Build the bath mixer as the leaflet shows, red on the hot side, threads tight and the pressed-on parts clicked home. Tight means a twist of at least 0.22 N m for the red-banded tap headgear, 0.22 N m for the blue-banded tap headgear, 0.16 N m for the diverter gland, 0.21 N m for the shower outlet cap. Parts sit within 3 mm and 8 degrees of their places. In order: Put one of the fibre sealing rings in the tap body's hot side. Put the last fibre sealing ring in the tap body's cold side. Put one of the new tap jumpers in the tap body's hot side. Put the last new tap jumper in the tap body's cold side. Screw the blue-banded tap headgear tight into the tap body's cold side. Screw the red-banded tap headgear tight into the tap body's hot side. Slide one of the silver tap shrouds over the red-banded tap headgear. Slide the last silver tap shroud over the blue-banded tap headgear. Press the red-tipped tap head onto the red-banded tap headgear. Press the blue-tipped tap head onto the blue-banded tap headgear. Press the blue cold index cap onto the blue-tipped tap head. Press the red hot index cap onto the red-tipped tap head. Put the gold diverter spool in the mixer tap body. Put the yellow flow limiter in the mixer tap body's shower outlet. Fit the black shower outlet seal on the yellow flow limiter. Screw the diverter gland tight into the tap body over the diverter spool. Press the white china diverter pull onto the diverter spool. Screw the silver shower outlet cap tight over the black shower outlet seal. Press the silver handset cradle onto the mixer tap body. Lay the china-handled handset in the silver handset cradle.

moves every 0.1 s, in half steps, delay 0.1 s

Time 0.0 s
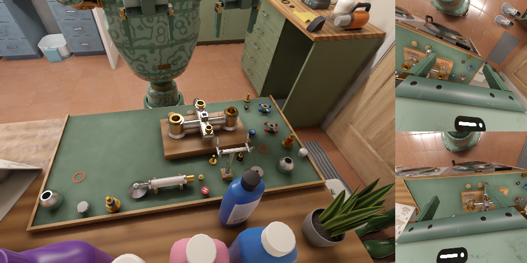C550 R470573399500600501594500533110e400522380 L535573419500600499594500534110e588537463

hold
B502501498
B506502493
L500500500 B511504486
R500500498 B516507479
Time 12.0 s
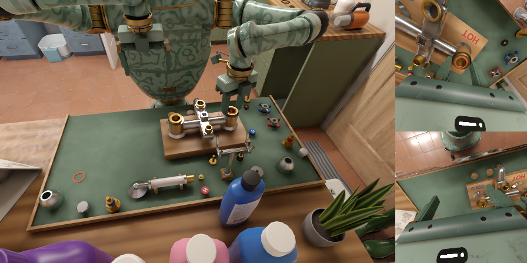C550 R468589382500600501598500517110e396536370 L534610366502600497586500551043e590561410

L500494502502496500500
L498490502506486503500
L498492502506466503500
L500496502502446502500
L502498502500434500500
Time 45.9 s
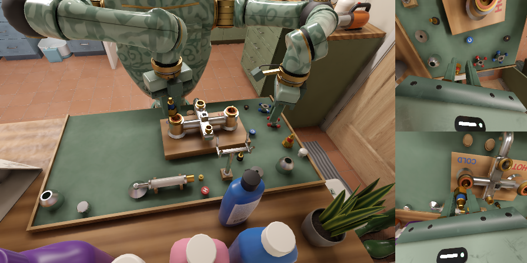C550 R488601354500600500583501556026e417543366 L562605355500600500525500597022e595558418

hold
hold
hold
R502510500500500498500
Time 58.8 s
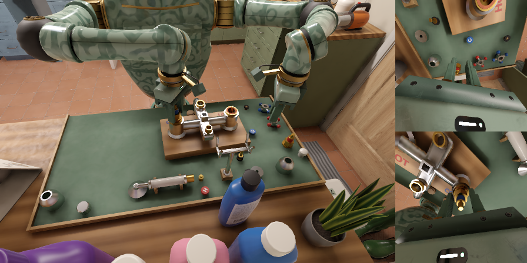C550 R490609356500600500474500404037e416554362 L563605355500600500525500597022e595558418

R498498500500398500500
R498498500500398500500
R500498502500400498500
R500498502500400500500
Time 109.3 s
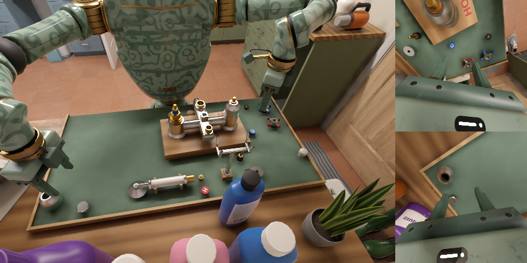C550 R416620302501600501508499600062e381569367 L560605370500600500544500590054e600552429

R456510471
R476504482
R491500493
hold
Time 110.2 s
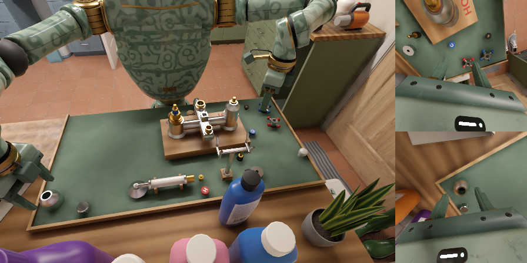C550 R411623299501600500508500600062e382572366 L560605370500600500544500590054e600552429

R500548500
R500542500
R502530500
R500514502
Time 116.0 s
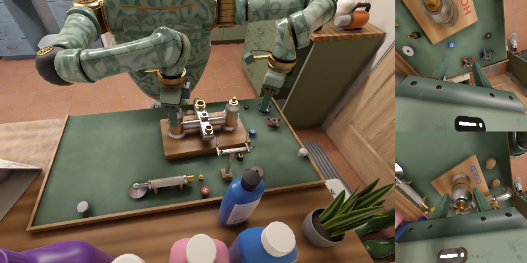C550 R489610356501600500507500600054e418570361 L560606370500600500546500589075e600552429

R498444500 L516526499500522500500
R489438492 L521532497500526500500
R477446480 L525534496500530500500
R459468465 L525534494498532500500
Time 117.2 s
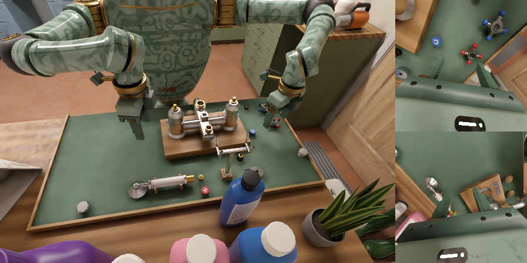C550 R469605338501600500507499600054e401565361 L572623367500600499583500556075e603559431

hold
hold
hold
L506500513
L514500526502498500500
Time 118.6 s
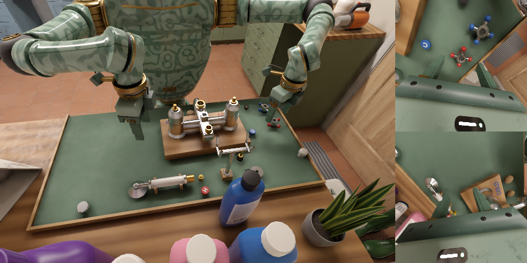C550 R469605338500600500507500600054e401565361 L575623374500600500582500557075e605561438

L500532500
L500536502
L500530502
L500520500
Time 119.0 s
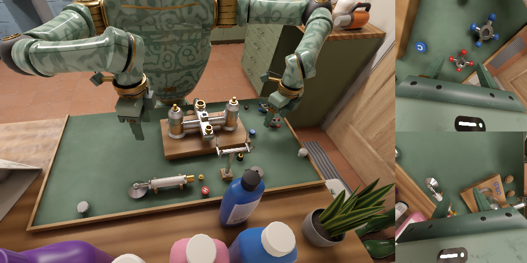C550 R469605338500600500507500600054e401565361 L576631374500600500582500557075e605563437

L500510500
hold
hold
L500498502500498500460
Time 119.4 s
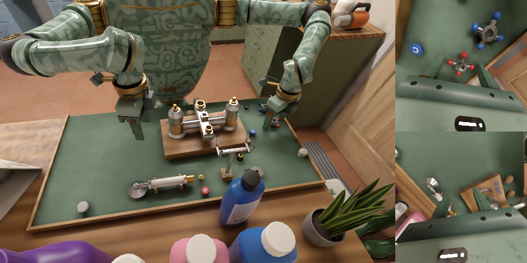C550 R469605338500600500507500600054e401565361 L576633374500600500582500557075e605564437

L500498502500498500460
L500498500500500500460
L500498500500500500490
L498498500500500500490
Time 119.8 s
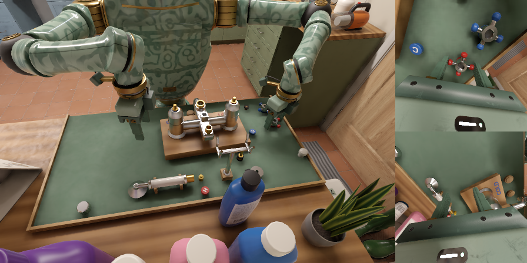C550 R469605338500600500507500600054e401565361 L576633374500600500581500558058e605564437

L498498502500500500490
hold
hold
hold
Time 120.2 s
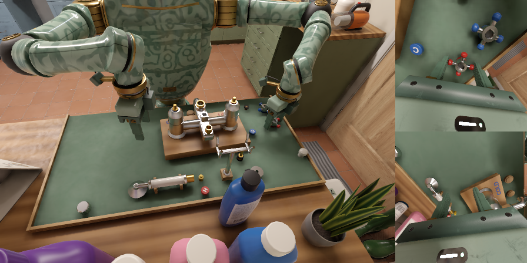C550 R469605338500600500507500600054e401565361 L575633374500600500581500558058e605564437

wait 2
L500484500
L496466499498502500500
L478450499500506500500
L460440496500510500500
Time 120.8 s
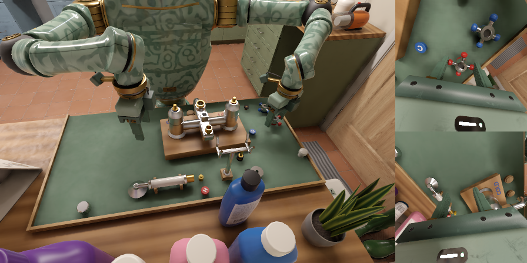C550 R469605338500600500507500600054e401565361 L574626373500600499583500556058e605562437

L445428491500516500500
L437418490500518500500
L435412490502518500500
L435412490502518500500e470448461
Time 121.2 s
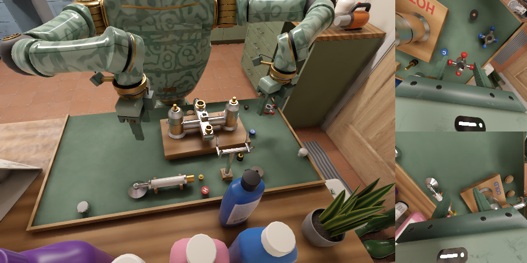C550 R469605338500600500507500600054e401565361 L561610371500600500589500546058e601554430

Re502508498 L429418487500518500500e466446460
L423428488500520500500
L417444487500522500500
L417462487500524500500
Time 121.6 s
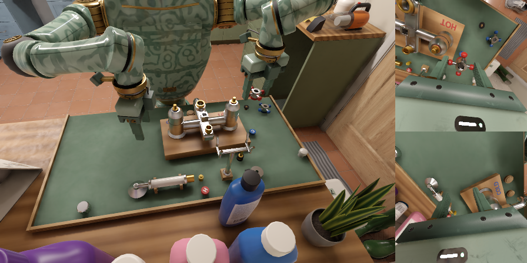C550 R469605338500600500507500600054e401566361 L545594368501600500595499532058e592543421

L433482490500518502500
L453494493500512502500
L476500498
hold
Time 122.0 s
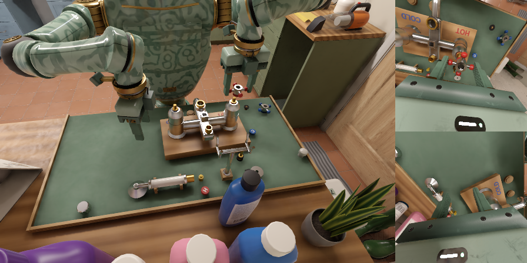C550 R469605338500600500507500600054e401566361 L534592366500600500598500522058e586541414

hold
hold
L500498500500502500500
hold
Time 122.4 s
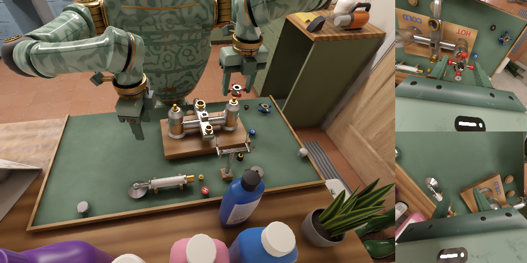C550 R469605338500600500507500600054e401566361 L534592366500600500598500521058e586541414

L500504502500498500500
L498514502500494500500
L498520502
L500520502
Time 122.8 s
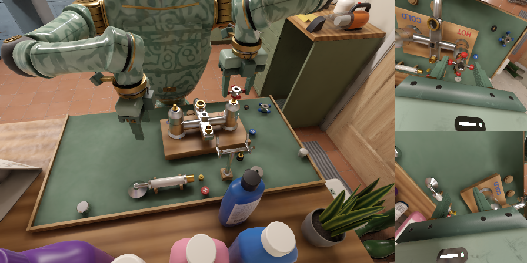C550 R469605338500600500507500600054e401566361 L533595366500600500597500524058e587542413

L500518502
L500520502
L500522500
L500524500
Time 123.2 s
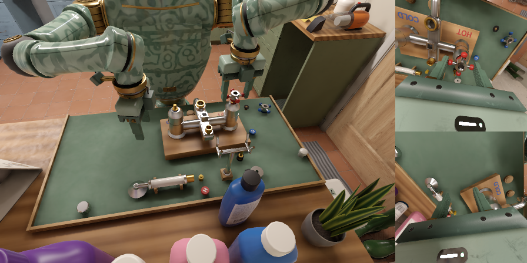C550 R469605338501600500507500600054e401566361 L534598366500600499597500524058e587544413

L500526502
hold
L500510500
L500498500
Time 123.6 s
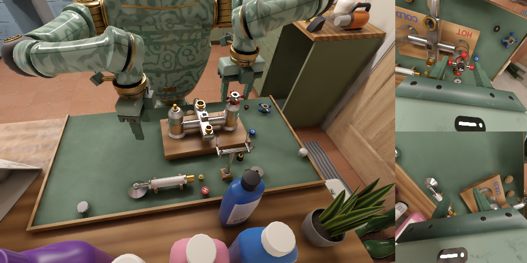C550 R469605338501600500507500600054e401566361 L534599366500600499597500524058e587544413

L498492500
hold
hold
hold
hold
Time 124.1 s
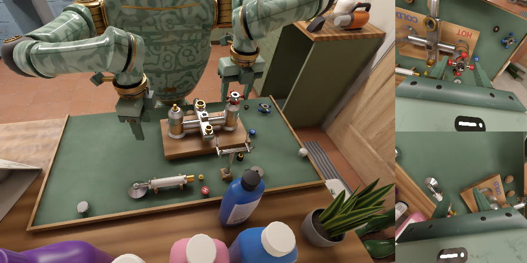C550 R469605338500600500507500600054e401566361 L534599366500600500597500524058e587544413

L498492500498500500510
hold
L500494502
hold
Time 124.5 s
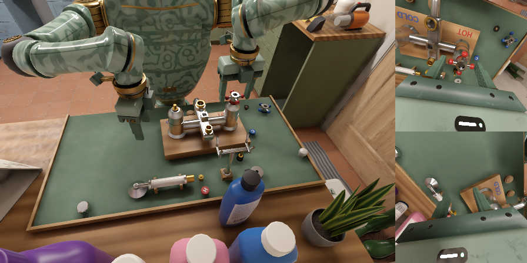C550 R469605338501600500507500600054e401566361 L533598366501600499597500524068e587544413

R492500497 L500492502
R478500488 L500476502
R457498475 L505464505500498500500
R437498462 L515462510
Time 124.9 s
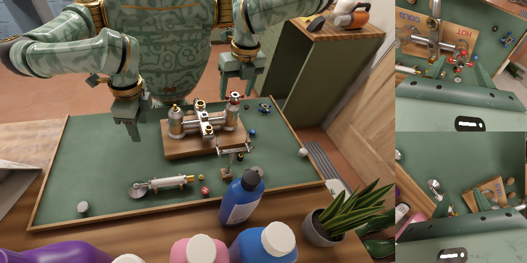C550 R462605334501600500507500600054e398565362 L534592367500600499597500524068e587542414

R423500452 L535472524500494500507
R415500448 L559490539500490500500
R415498448 L575508550500488500500
R419496451 L579524553500488500500
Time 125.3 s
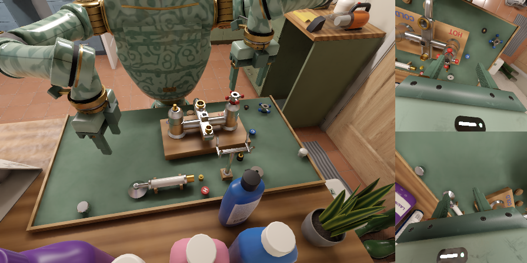C550 R444605322501600501507499600054e387564365 L547592375500600499595501531075e595543425

R431496459 L575542552502488498500
R450498470 L568562545502488498500
R473498482 L561574540500490500500
R489498492 L557580539500490500500
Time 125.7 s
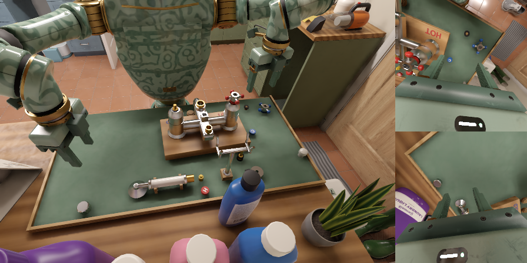C550 R435605316501600501507499600054e383563366 L560603384500600499592501538075e604553440

L553578537500492498500
L547574534500492498500
R500500502 L538562528500494500500
L526546518500496500500
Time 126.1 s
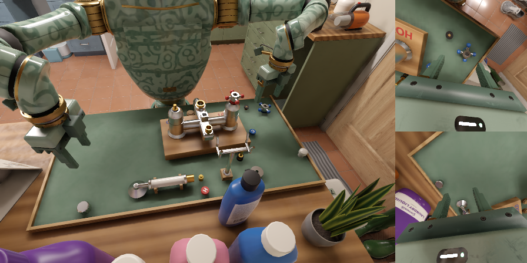C550 R435605316500600500507500600054e383563366 L571621391500600499590500544075e608563452

L515526510
L505510505
hold
hold
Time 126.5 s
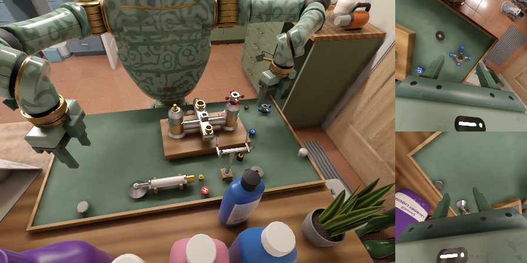C550 R435605316500600500507500600054e383563366 L572623392500600499590500544075e609565454

L498512502
L496524501
L496532501
L496534501500500500500
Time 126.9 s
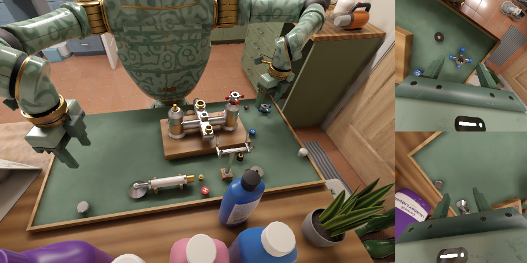C550 R435605316500600500507500600054e383563366 L571629392500600500590500544075e609566453

L498530502
L500520502
L500510502
hold
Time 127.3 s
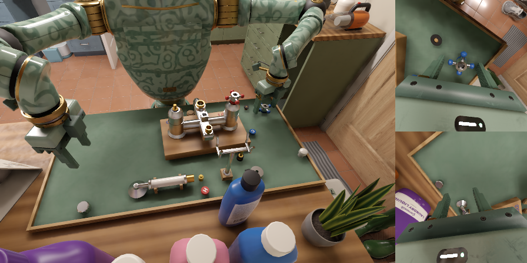C550 R435605316500600500507500600054e383563366 L571633392500600500590500544075e609567452

L500500500
L500498500500500500460
L500498500500500500460
L500498502500500500460
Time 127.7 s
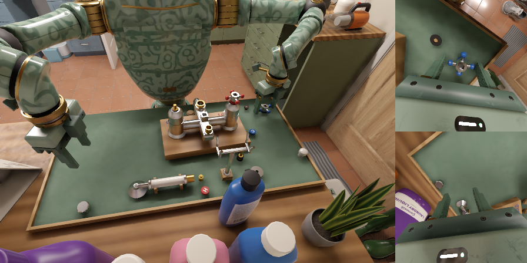C550 R435605316500600500507500600054e383563366 L571633392500600500590500544058e609567452

L500500502500500500490
L500500500500500500490
L500500500500500500490
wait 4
L500486500
L496474501
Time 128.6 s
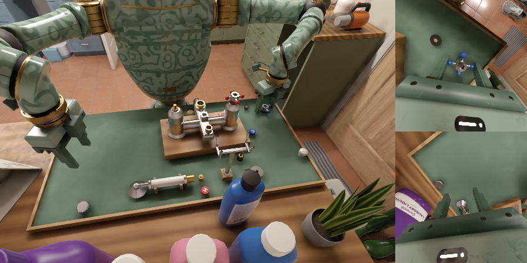C550 R435605316500600500507500600054e383563366 L571632392500600500590500544058e609566452

L478468501500502500500e500482490
L458464498
L434460496500504500500
L416460495500506500500
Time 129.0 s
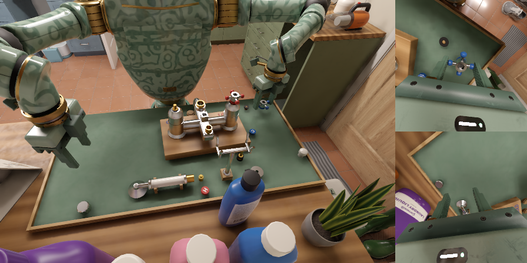C550 R435605316500600500507500600054e383563366 L563624391501600499590500543058e607562447

L407456490500508500500
L405454485500508502500
L406452479500508502500e458456417
L409452476502508502500e450454417
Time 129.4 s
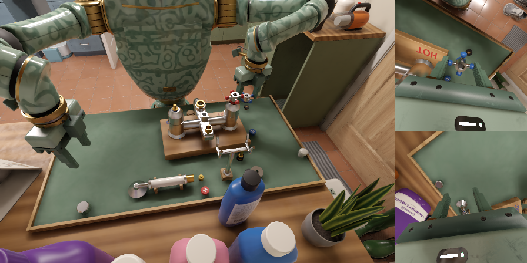C550 R435605316500600500507500600054e383563366 L545616389501600499592499538058e601554429

L410452470500508502500
L410452466500508502500
L410452464500508502500
L413454460500506502500
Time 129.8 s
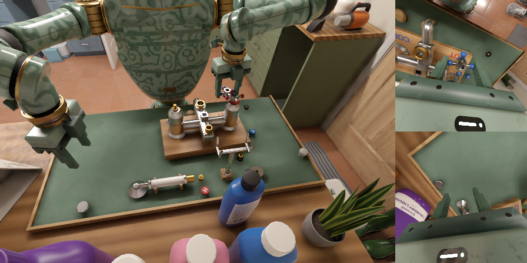C550 R435605316500600500507500600054e383563366 L524605381501600500595499532058e587545412

L414456454500506500500
L415458450498508500500
L415462446498508502500
L420468441498508502500
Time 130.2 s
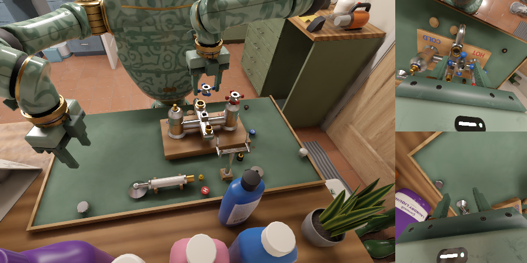C550 R435605316500600500507500600054e383563366 L508597372501600500596499528058e570539400

L425476438498508502500
L433482439498506502500
L449490452500504502500
L468494469498504502500
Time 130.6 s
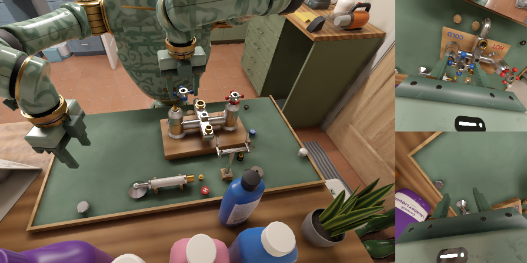C550 R435605316500600500507500600054e383563366 L492592358501600501597499523058e553537393

L486498484
L497498493
L500498500500500500500
hold
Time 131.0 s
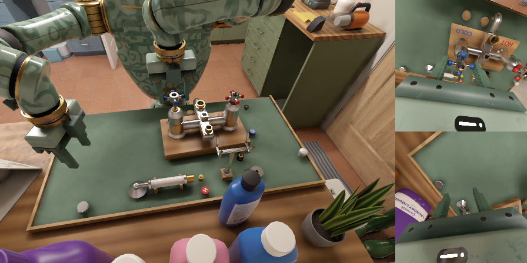C550 R435605316500600500507500600054e383563366 L490592356500600500598500522058e551537392

L500500500
L500510502
L499518504
L500520502
L500518502
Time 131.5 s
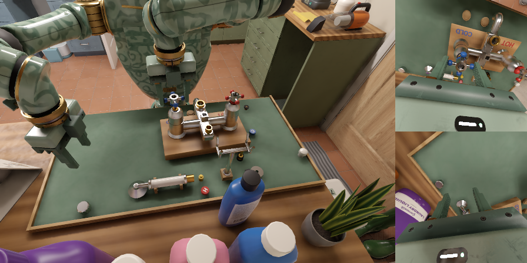C550 R435605316500600500507500600054e383563366 L490595356501600500598500522058e551539392

L500518502
L500522502
L500522502
L500526502
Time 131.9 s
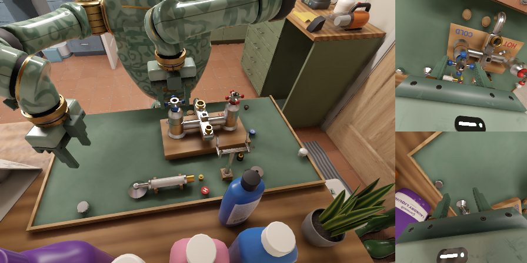C550 R435605316500600500507500600054e383563366 L490597356500600499598500522058e552540391

hold
hold
L500504500
L500494500
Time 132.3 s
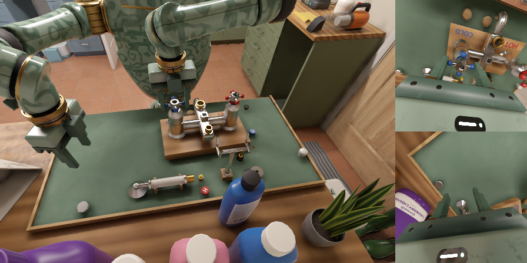C550 R435605316500600500507500600054e383563366 L490599356500600499598500522058e552541391

L500492500
hold
hold
hold
L500492500500500500510
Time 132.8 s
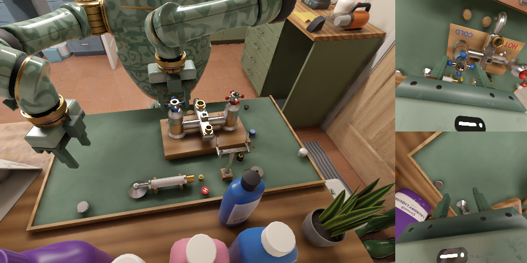C550 R435605316500600500507500600054e383563366 L490599356501600500598500521058e552541391

hold
hold
hold
L500496502
L500482502
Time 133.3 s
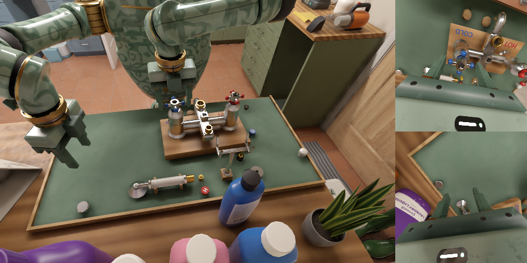C550 R435605316500600500507500600054e383563366 L490597356500600500598500521068e552540391

L502466502500498500500
L516462504500488500500
L536468504500472500471
L568480506500450500500
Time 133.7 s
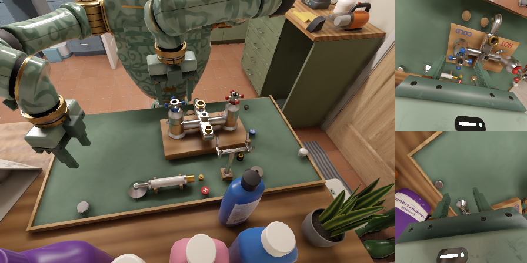C550 R435605316500600500507500600054e383563366 L493590356500600500595500531060e554536394

L592490508500430500500
L606494510500420500500
L610492511500416498500
L610492511500416498500
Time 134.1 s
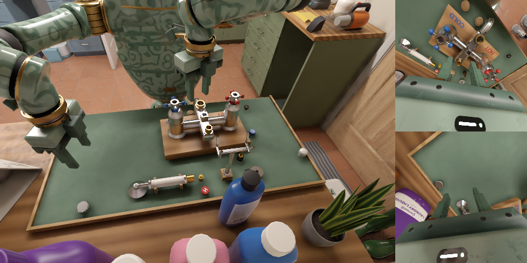C550 R435605316500600500507500600054e383563366 L515589358500600500563500578039e571537402

L610492511500416498500
L610498511500416498500
L608510511500418498500
L600532509500424498500
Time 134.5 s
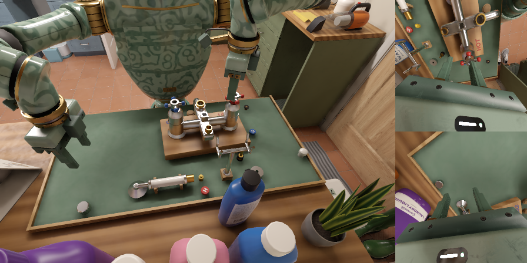C550 R435605316500600500507500600054e383563366 L538589361500600500505500600039e586540414

L588556510500432500500
L566580506500450500500
L544596505500468498500
L526600504500480498500
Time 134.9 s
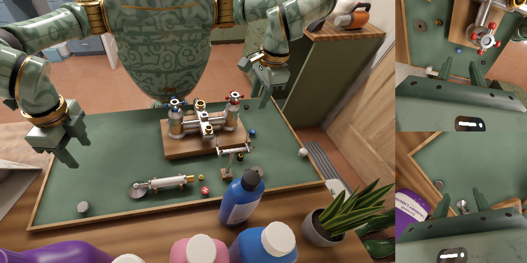C550 R435605316500600500507500600054e383563366 L552602362500600500469500595039e595550420

L512594504498490500500
L506572501498496500500
L502548502
L500524502
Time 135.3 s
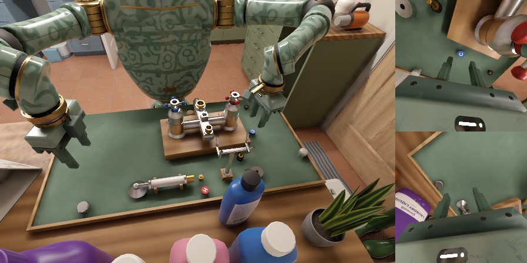C550 R435605316500600500507500600054e383563366 L555621362500600500462500592039e597558420

hold
hold
hold
L500510500
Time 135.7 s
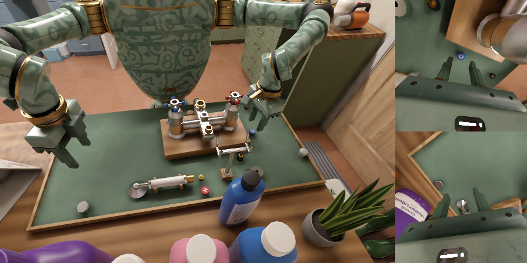C550 R435605316500600500507500600054e383563366 L555623362500600500462501592039e597559420

L500524500
L498534500
L498536500
L500530502
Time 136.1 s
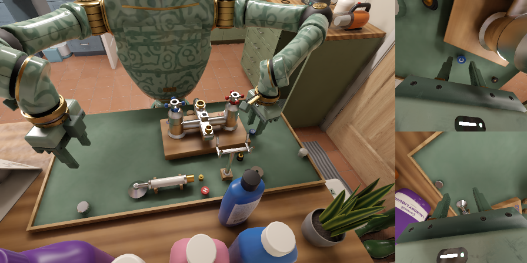C550 R435605316500600500507500600054e383563366 L555630362500600500462500592039e597562419

L500520502
L500510502
hold
hold
